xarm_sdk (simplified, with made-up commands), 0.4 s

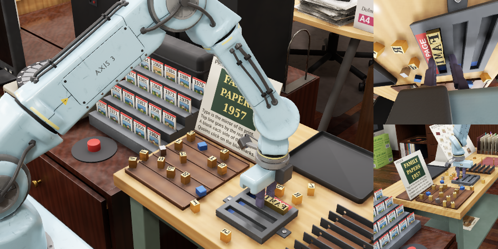R 573 -175 24, 1 0 -100, -100 0 -1, 24. Base. Camera -194 -706 769, 60 61 -53, 71 -70 -1
arm.set_servo_cartesian([572.7, -175.3, 24.0, -179.7, 0.1, -90.3])
arm.set_gripper_position(278)
base.move(0.0, 0.0, 0.0)

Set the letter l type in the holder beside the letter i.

arm.set_servo_cartesian([573.0, -175.6, 26.7, -179.6, 0.2, -90.2])
arm.set_gripper_position(368)
base.move(0.0, 0.1, 0.0)
